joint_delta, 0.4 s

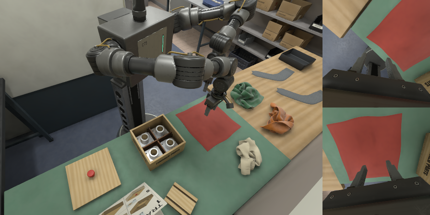R joints 104 -8 -111 81 -69 18 11, 510 38 973, -1 0 -100, -20 -98 0, 55. L joints 113 27 -120 132 -63 2 24, 400 200 973, 1 0 -100, 23 -97 0, 55. Torso joints 761. Base. Camera 613 -567 1639, -37 52 -77, 78 62 4

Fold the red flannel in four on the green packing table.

R472525520525482461654500 L464490493404501505565500 B500500500
